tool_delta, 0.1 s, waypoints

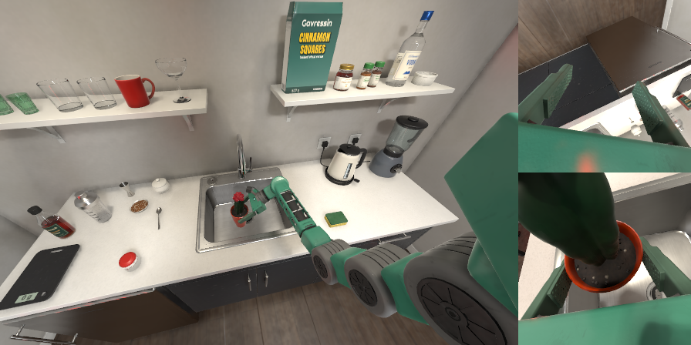R -100 728 506, -79 57 -21, -26 1 97, 87. L -292 651 -140, -32 90 29, -87 -41 29, 90. Base. Head -68 42. Camera 1706, 0 67 74, 100 0 0

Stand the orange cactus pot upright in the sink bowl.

R453520516499500500497 L500500500500500500500 B500500500 E501500
